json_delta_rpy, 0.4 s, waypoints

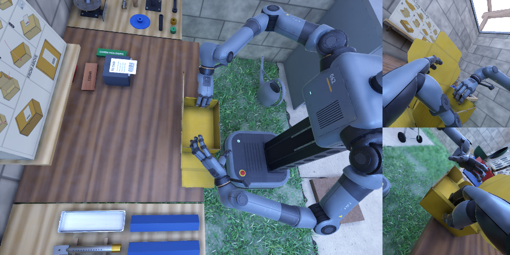R 542 -124 811, 10 6 -99, -5 100 5, 3, tips 16 48 121, 25 68 124, 6 68 123, -14 66 120. L 514 104 868, -15 -98 -13, -89 19 -42, 96, tips 17 36 107, 32 -130 107, 6 -131 107, -20 -130 104. Base. Camera 739 359 1636, -16 -38 -91, -99 3 16

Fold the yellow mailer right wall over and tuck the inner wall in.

{"right": {"position": {"x": 9.3, "y": -0.4, "z": 0.0}, "rotation": {"roll": 0.0, "pitch": 0.0, "yaw": 0.1}, "grip": 0.00, "thumb": {"thumb_x": 4.0, "thumb_y": 21.5, "thumb_z": -11.3}, "index": {"index_x": -1.0, "index_y": -15.5, "index_z": -4.8}, "middle": {"middle_x": 0.0, "middle_y": -6.1, "middle_z": -2.0}, "ring": {"ring_x": -0.1, "ring_y": -3.9, "ring_z": -1.0}}, "left": {"position": {"x": -4.9, "y": -1.4, "z": 17.4}, "rotation": {"roll": 0.7, "pitch": 0.7, "yaw": 1.5}, "thumb": {"thumb_x": 0.0, "thumb_y": -4.0, "thumb_z": 3.0}, "index": {"index_x": -0.5, "index_y": 7.0, "index_z": 5.0}, "middle": {"middle_x": 0.0, "middle_y": 5.5, "middle_z": 5.0}, "ring": {"ring_x": 0.5, "ring_y": 5.0, "ring_z": 5.0}}}
